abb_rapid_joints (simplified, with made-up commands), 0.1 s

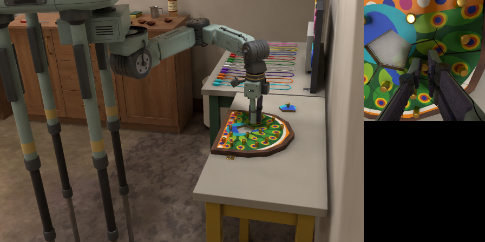R joints -54 93 87 120 -94 -91 -42, 646 -42 38, 0 0 -100, 41 91 0, 10. Torso joints 616. Base. Camera 447 -1404 707, -4 90 -44, 100 2 -5
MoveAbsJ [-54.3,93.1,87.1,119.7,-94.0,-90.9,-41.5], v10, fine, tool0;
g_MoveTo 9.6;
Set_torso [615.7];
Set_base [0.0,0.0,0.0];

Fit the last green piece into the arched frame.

g_MoveTo 23.8;
